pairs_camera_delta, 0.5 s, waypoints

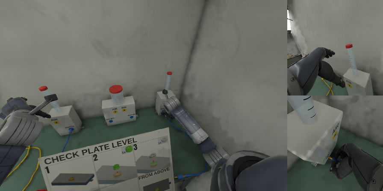R 153 139 740, -42 51 75, 88 1 48, 2, tips 20 34 107, 18 57 109, 7 45 62, -10 43 55, -22 42 50. L -472 57 445, -34 21 92, 78 61 15, 96, tips 15 12 123, 21 -106 124, 4 -106 125, -13 -107 122, -28 -104 102. Base. Camera 595, 0 -80 -61

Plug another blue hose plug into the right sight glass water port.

R: position x=-2 y=-5 z=+5 rotation rx=+0.1 ry=+0.0 rz=+0.0 grip=-2 thumb thumb_x=+2 thumb_y=+16 thumb_z=-9 index index_x=+4 index_y=-16 index_z=-10 middle middle_x=+0 middle_y=+0 middle_z=+0 ring ring_x=+0 ring_y=+0 ring_z=+0 little little_x=+1 little_y=+0 little_z=+0 | L: position x=+0 y=+0 z=+0 middle middle_x=+0 middle_y=+0 middle_z=+0 | base forward=+0 left=+0 turn_left=+0.0
